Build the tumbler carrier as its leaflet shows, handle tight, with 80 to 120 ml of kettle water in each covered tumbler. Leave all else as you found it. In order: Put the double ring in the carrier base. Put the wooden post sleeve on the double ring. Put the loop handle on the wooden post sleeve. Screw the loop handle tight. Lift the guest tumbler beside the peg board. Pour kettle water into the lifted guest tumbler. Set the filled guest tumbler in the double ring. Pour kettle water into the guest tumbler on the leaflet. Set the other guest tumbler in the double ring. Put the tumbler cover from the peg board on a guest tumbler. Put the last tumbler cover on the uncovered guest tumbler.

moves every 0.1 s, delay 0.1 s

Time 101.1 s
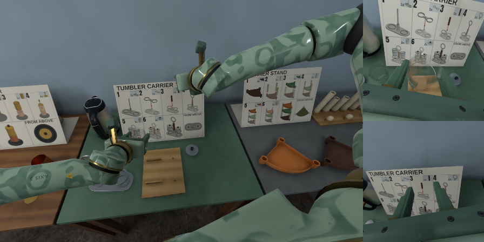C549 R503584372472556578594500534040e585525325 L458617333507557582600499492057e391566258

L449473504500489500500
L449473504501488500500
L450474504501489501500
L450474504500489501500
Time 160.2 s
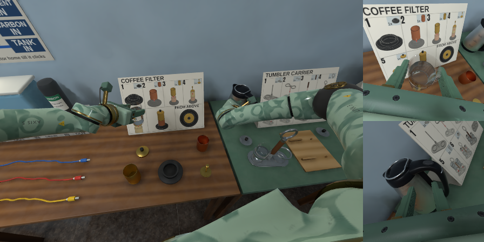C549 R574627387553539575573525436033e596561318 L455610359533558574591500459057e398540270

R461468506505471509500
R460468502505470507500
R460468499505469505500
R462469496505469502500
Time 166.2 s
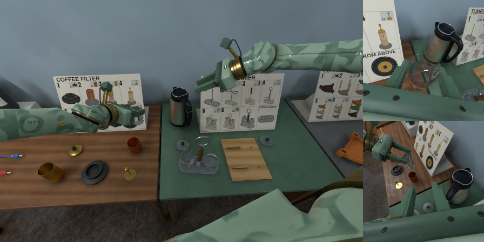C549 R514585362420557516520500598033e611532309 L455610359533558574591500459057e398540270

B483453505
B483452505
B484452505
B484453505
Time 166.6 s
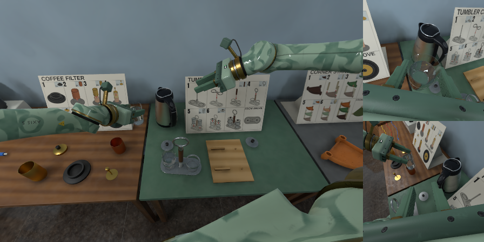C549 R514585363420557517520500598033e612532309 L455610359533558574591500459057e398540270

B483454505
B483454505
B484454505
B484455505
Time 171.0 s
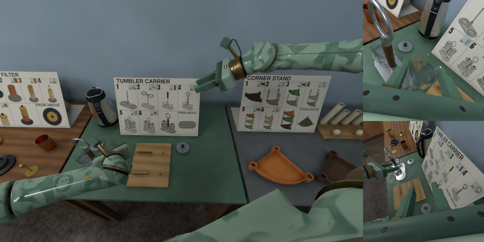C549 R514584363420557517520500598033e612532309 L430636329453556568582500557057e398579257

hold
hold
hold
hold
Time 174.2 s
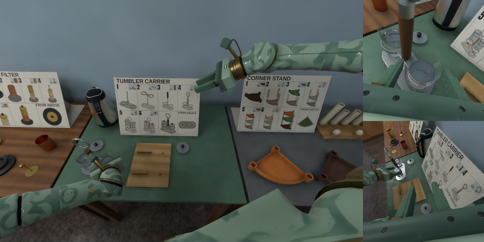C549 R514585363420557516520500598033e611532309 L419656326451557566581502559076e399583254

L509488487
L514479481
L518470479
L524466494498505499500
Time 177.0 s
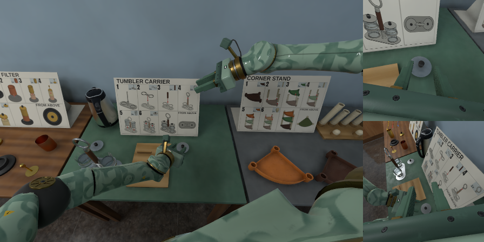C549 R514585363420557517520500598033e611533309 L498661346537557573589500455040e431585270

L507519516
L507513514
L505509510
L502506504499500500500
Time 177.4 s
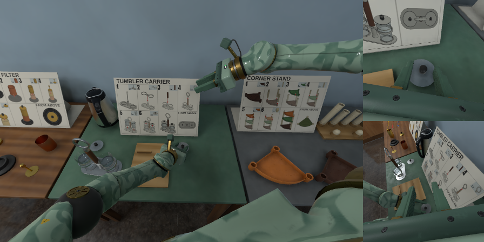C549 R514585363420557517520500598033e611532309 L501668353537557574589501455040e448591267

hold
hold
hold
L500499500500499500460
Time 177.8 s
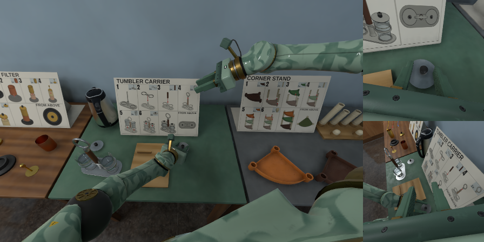C549 R514585363420557517520500598033e611533309 L502669354537557573589500455040e453592265

hold
hold
hold
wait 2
L500489499501501500500
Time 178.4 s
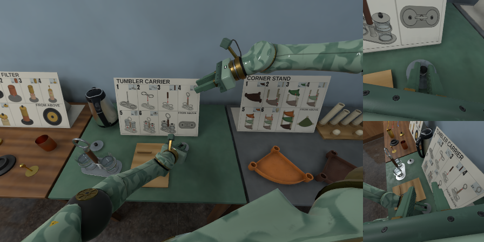C549 R514585363420557517520500598033e611533309 L502669354536557573590500456014e453591266

L499479497
L494471489500501500500
L490463482500502500500
L487458476500503500500
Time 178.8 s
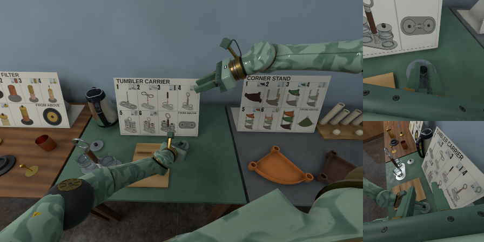C549 R514585363419557517520500598033e611533309 L501661352537557574589501455014e440586270

L485456472500503500500
L480458470500503500500
L476462469500503499500
L470469467500503499500e454474489
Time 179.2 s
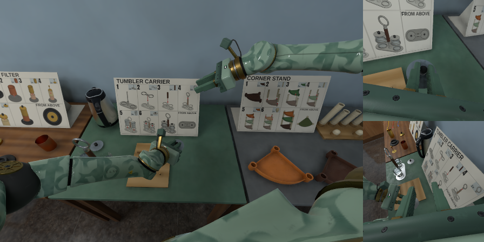C549 R514585363419557516520500598033e611533309 L494644340539558572588501452014e418573273

L465476466500503500500e454478483
L461483466501503500500e455485475
L459490465
L461496462500502500500
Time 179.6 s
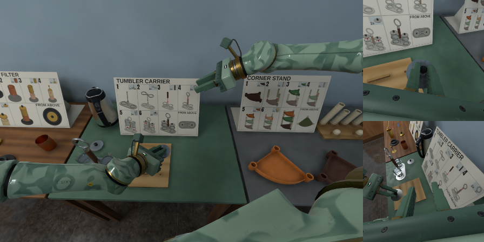C549 R514584363419557516520500598033e612532309 L481633327542558570586500449014e398564265

L465501458500503500500
L471505458
L476509457500502500500
L484509465500502500500
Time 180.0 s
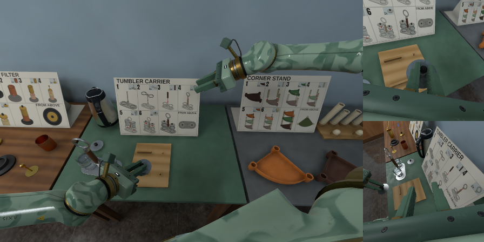C549 R514585363419557516520500598033e612533309 L465632310544557569584500446014e382563249

L491508476
L496505487500501500500
hold
hold
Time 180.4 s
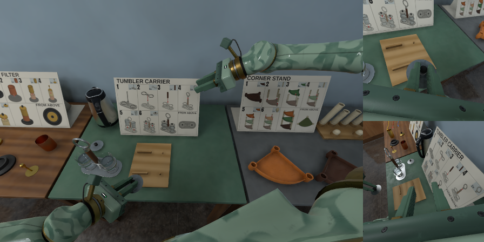C549 R514584363420557517520500598033e612533309 L459636297546557568583500444014e377565238

hold
B502503501
B506510504
B511517507
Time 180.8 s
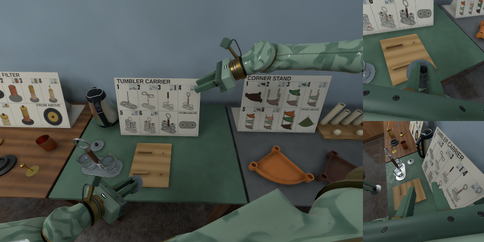C549 R514584363419557517520500598033e611533309 L459636296546558568583501444014e377565238

B516525510
B520532512
B523537514
B525541516
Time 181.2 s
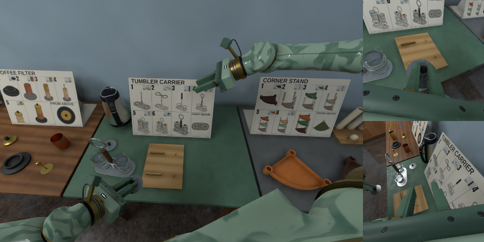C549 R514585363419557517520500598033e614533308 L459636296546558568583500444014e379565238

B526544517
B527545517
B527544516
B526542516
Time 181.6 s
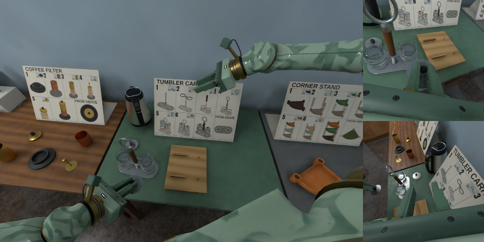C549 R514585363420557517520500598033e612532309 L459636296546557568583500444014e377565238

B524537515
B520532512
B516526510
B511519507
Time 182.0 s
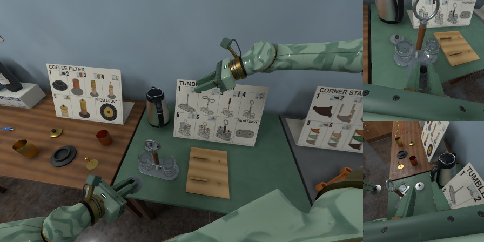C549 R514585362420557516520500598033e614532308 L459636296546557568583500444014e379565238

B506511504
hold
hold
hold
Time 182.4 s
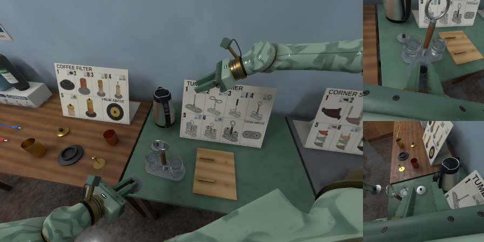C549 R514585363420557517520500598033e612532309 L459636296546557568583500444014e377565238

hold
hold
L504496506500502500500
L510493514500505500500
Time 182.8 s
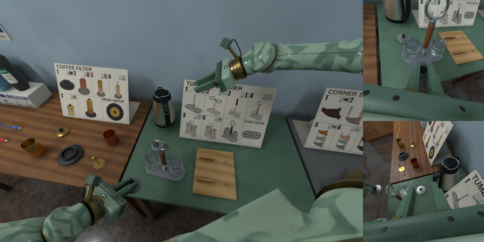C549 R514584363420557517520500598033e612532309 L460636297546557568583500444014e378565238

L515492524500508500500
L517495531500510500500
L518505533500510500500
L517515530500509500500
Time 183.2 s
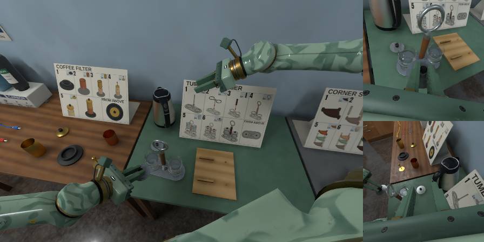C549 R514585363420557517520500598033e612532309 L466634308554557562575500434014e381561248

L513516521500507500500
L508512512500505500500
L504506505
L501502501
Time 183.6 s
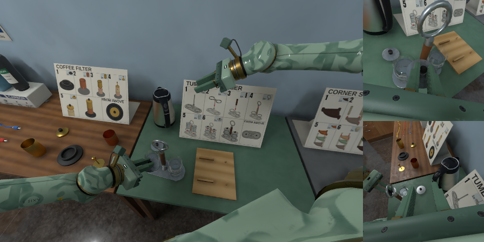C549 R514585363420557517520500598033e611532309 L471640317560557556568500427014e388564256

hold
hold
L498501508
L496501517
L495502525500500501500
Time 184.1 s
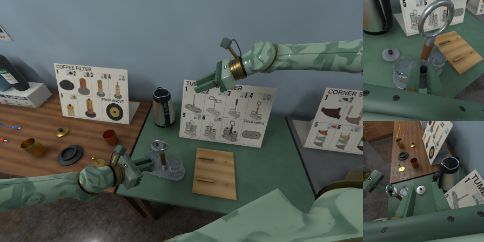C549 R514584363420557517520500598033e612532309 L471641318560557556568500427014e389565257

L495503528
L496505521
L497507510
L499508503500499500500
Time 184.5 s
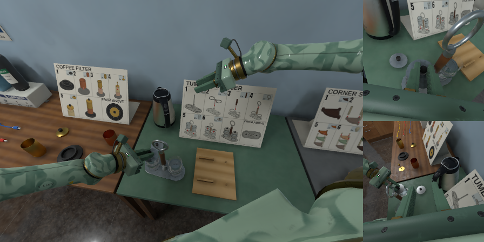C549 R514585363420557517520500598033e611532309 L469642329560557556568500427014e393566260

L500508501
L499507501
L499506499
L499503499
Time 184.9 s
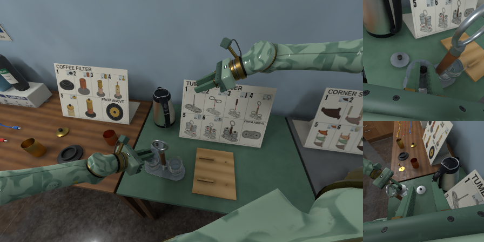C549 R514585363420557517520500598033e611532309 L469646330560557556569500427014e395570259

hold
hold
R500500500500500500507 L500502500500500501517
hold
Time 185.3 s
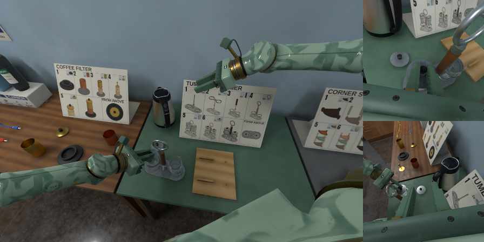C549 R514585363420557517520500598033e611532309 L468646330560557556569500427014e394571259

hold
hold
R500500499 L499498498
R496507498 L495493494
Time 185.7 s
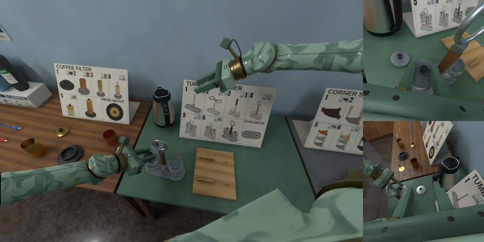C549 R514585363420557517520500598040e612533309 L468647330559558556569500427031e395571259

R492517497 L489486490
R486529496 L484474487
R482538495 L479464487500497500500
R479544494 L471460494500488499500
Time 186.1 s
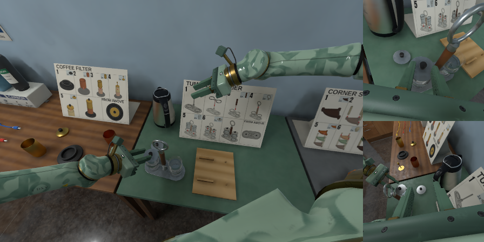C549 R512590362419557517520500598040e609535312 L465643327559558556569500427031e389564257

R478547493 L462460502500480499500
R478549492 L456462506500475499500
R478548492 L455463507501474500500
R478548493 L454462506501473500500
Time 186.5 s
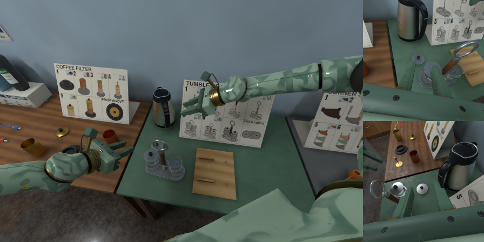C549 R501612359420557516520500598040e600545319 L448624326543557570585500448031e380548251

R478548494 L453462506501473500500
R478549493 L453463505500473500500
R478548493 L452462505500473500500
R479545493 L453462504501473500500
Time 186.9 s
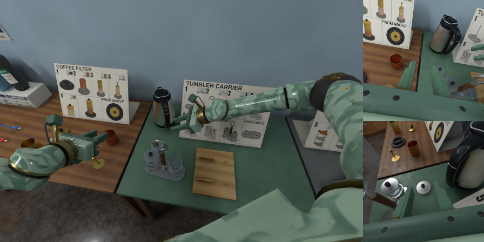C549 R491633356420557516520500598040e590561321 L428608328512557581599500485031e376537244

R481542494 L453463504501473500500
R486532496 L455464503501474500500
R491521497 L458467502501476500500
R496510498 L468474501500481500500
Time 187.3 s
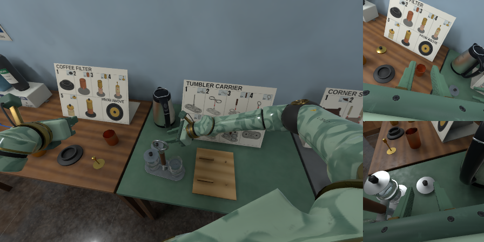C549 R483651354420557516520500598040e580577318 L408592329480556581597500524031e374528239

R499503499 L479482501500487500500
L489490501500493501500
hold
hold
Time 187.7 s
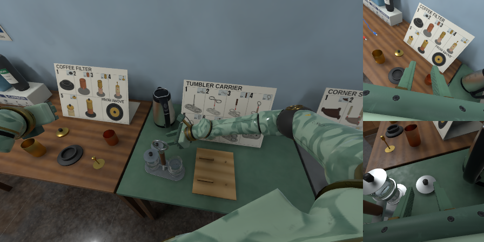C549 R482653353420557516520500598040e579580317 L399584330465556575591500542031e374524238

hold
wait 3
R501499500
hold
hold
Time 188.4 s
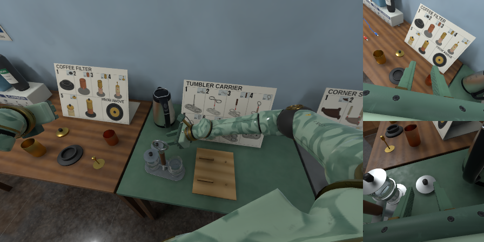C549 R482653353420557517520500598040e579580317 L398584330464556575590501543031e375524239

R500500500
R499501500
R495505501
R490511502
R484518503
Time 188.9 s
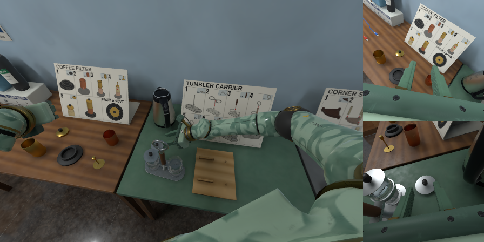C549 R481655354420557517520500598040e578581317 L398584330464556575590501543031e375524239

R479522505500501499500
R478521505
R480517504
R485513503
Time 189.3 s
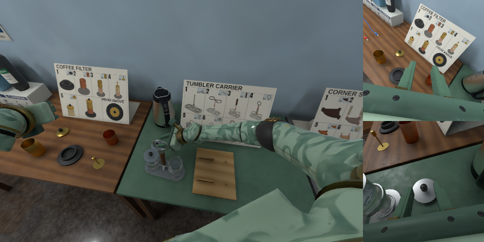C549 R472664356420558517521500598040e566589314 L398584330464556575590501543031e375524239

R489509502
R494504501
hold
hold
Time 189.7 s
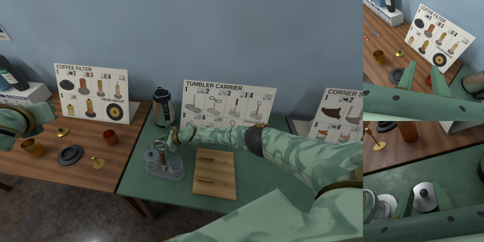C549 R468667356420558517521500598040e558592312 L398584330464556575590501543031e375524239

hold
R500500500500500500460
L500500499
hold
hold
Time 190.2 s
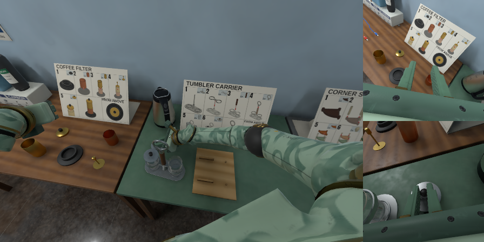C549 R468667357420558517521500598014e558593312 L398584330464556575590501543031e375524239

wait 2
R501489500
R502478500
R505465500500499500500
R509455498500497500500
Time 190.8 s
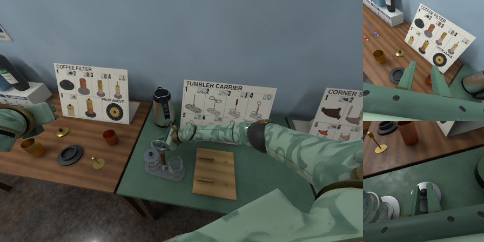C549 R469663357420558517521500598014e561589314 L398584330464556575590501543031e375524239

R515450494499496500500
R521451489499495500500
R530458482499494500500
R536467475499493500500
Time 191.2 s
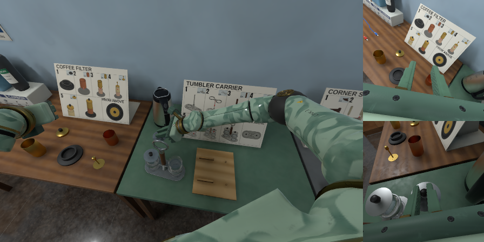C549 R473645355420558515518500598014e574569324 L398584330464556575590501543031e375524239

R540479470500492500500
R542490467500492500500e544491482
R541503467499492500500e540503477
R536513471499493500500e533512475
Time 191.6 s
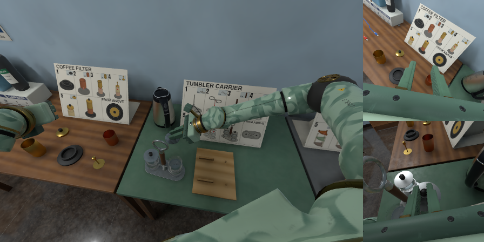C549 R492633343419558506507500600014e592560321 L398584330464556575590501543031e375524239

R527515478500495500500e523513479
R518511486500497500500e514509486
R509506493e507504493
Re502502498
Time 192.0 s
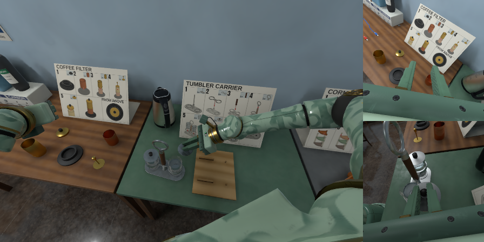C549 R504639333419559500500500600014e603564312 L398584330464556575590501543031e374524239

hold
hold
R493500494
R485501487
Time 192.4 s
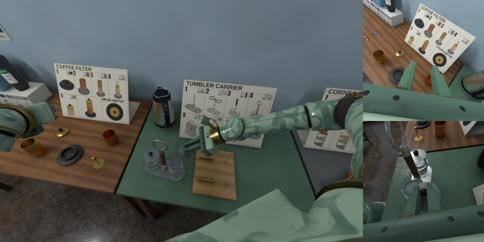C549 R504639333419559499499500600014e603564311 L398584330464556575590501543031e375524239

R477502481500500501500
R474502478
R480504482
R489506490
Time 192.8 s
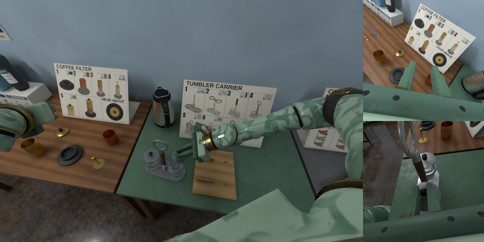C549 R496640325418558499499500600014e597564316 L398584330464556575590501543031e375524239

R495507495500499500500
R499508498
R500508499
R500507500
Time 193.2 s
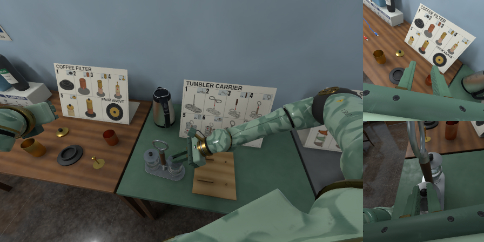C549 R492643323418558499498500600014e594566317 L398584330464556575590501543031e375524239

hold
hold
hold
R501502500500500499517
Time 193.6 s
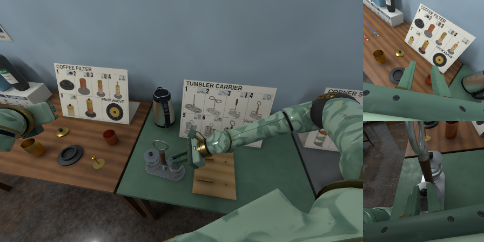C549 R492644323418557499499500600014e594568317 L398584330464556575590501543031e375524239

hold
R500501500500500500500
hold
R502499500
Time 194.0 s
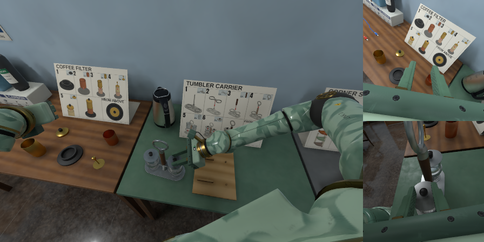C549 R492645323418558499499500600031e594568316 L398584330464556575590501543031e375524239

R507493500
R514486500
R520474501
R522464504500501500500
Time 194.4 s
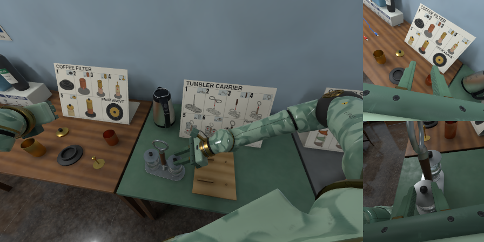C549 R496642323418558499499500600031e597566315 L398584330464556575590501543031e375524239

R518458515500502500500
R513456526500504500500
R510456532500505500500
R510457533500505500500e510472495
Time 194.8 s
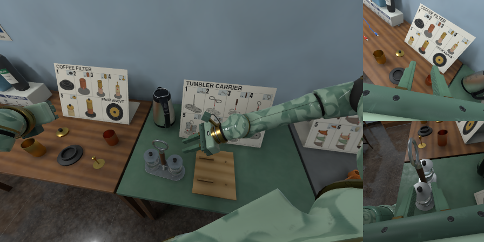C549 R503625329418558502503500600031e605551314 L398584330464556575590501543031e374524239

R511457533500505501500e509475494
R511457534499505501500e509478493
R511457534500505500500
R510458534500505500500
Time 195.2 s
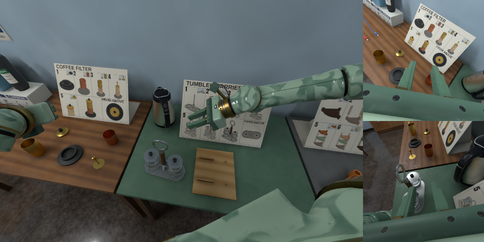C549 R508607344418557508510500599031e610540311 L398584330464556575590501543031e374524239

R510460532500505500500e505492494
R509463529500505500500
R507472522500504500500
R505481515
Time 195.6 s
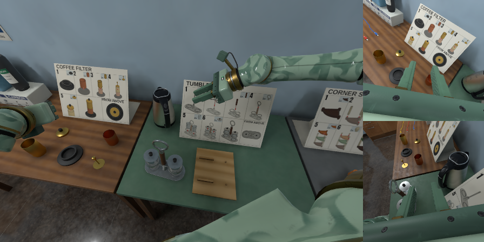C549 R513590358419557514518500598031e612535309 L398584330464556575590501543031e375524239

R502490507501501500500
R500496502
hold
hold
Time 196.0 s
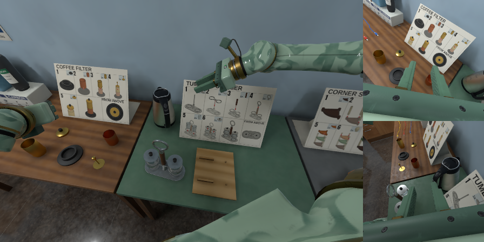C549 R514584362420557516520500598031e612534309 L398584330464556575590501543031e375524239

hold
hold
R500500499
R500501499
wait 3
